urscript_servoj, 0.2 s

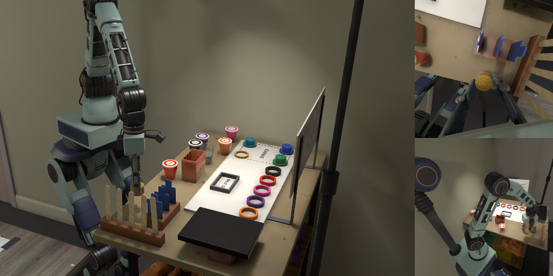R joints 26 24 3 115 -2 41 -68, 429 -171 95, 0 0 -100, 73 -68 0, 43. Torso joints 328. Base. Camera 1317 -922 775, -57 71 -41, 77 64 2
servoj([0.4549, 0.4249, 0.0588, 2.0045, -0.0358, 0.7144, -1.1946])
rq_move(176)
set_torso([0.328])
set_base([0.000, 0.000, 0.0000])

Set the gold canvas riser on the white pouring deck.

servoj([0.3728, 0.3449, 0.0779, 2.0196, -0.0343, 0.7847, -1.0956])
rq_move(193)
